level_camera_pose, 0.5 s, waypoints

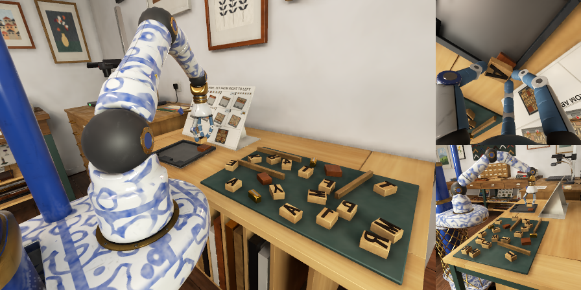R -86 297 892, -1 100 0, 53 1 85, 36, tips 0 -49 146, 12 8 148, -12 8 148. Base. Camera 372, -3 36 93, 100 7 0
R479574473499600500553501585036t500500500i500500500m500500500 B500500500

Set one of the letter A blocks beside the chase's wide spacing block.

R472577480500600501562500578021t500507499i500496499m500496499
